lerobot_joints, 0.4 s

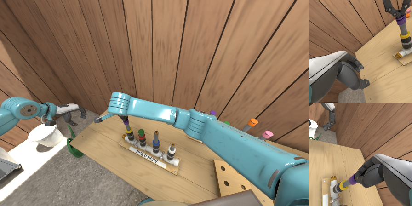R joints 64 -1 -70 89 23 -94 67, 484 81 275, 1 1 -100, 99 10 1, 0, tips 16 43 122, 21 51 124, 4 52 123. L joints 58 62 -59 95 73 -53 1, 529 324 258, 2 0 -100, -89 46 -1, 36, tips 15 -21 125, 21 -72 126, 4 -73 126. Torso joints 399. Base. Camera 119 -15 702, 72 -13 -68, -17 -98 0
{"right_j1.pos": 64.0, "right_j2.pos": -1.2, "right_j3.pos": -69.8, "right_j4.pos": 89.0, "right_j5.pos": 22.5, "right_j6.pos": -94.2, "right_j7.pos": 66.9, "right_grip.pos": 0, "right_thumb_x.pos": 15.7, "right_thumb_y.pos": 42.9, "right_thumb_z.pos": 122.1, "right_index_x.pos": 20.8, "right_index_y.pos": 51.2, "right_index_z.pos": 124.0, "right_middle_x.pos": 4.5, "right_middle_y.pos": 51.9, "right_middle_z.pos": 122.9, "left_j1.pos": 58.2, "left_j2.pos": 62.1, "left_j3.pos": -58.9, "left_j4.pos": 95.3, "left_j5.pos": 72.9, "left_j6.pos": -52.6, "left_j7.pos": 1.4, "left_grip.pos": 38, "left_thumb_x.pos": 14.9, "left_thumb_y.pos": -21.0, "left_thumb_z.pos": 124.6, "left_index_x.pos": 20.7, "left_index_y.pos": -72.4, "left_index_z.pos": 125.5, "left_middle_x.pos": 4.1, "left_middle_y.pos": -72.5, "left_middle_z.pos": 125.6, "t1.pos": 399.5, "forward.pos": 0.0, "left.pos": 0.0, "turn_left.pos": 0.0}

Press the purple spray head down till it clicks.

{"right_j1.pos": 62.9, "right_j2.pos": -1.1, "right_j3.pos": -70.8, "right_j4.pos": 87.3, "right_j5.pos": 22.0, "right_j6.pos": -92.6, "right_j7.pos": 66.8, "right_grip.pos": 0, "right_thumb_x.pos": 16.4, "right_thumb_y.pos": 51.0, "right_thumb_z.pos": 119.4, "right_index_x.pos": 20.4, "right_index_y.pos": 45.4, "right_index_z.pos": 121.3, "right_middle_x.pos": 4.5, "right_middle_y.pos": 52.7, "right_middle_z.pos": 122.9, "left_j1.pos": 58.4, "left_j2.pos": 61.7, "left_j3.pos": -58.9, "left_j4.pos": 94.7, "left_j5.pos": 73.1, "left_j6.pos": -52.8, "left_j7.pos": 1.0, "left_grip.pos": 38, "left_thumb_x.pos": 15.1, "left_thumb_y.pos": -21.2, "left_thumb_z.pos": 124.7, "left_index_x.pos": 20.7, "left_index_y.pos": -72.5, "left_index_z.pos": 125.5, "left_middle_x.pos": 4.2, "left_middle_y.pos": -72.6, "left_middle_z.pos": 125.6, "t1.pos": 398.5, "forward.pos": 0.1, "left.pos": 0.1, "turn_left.pos": 0.0}
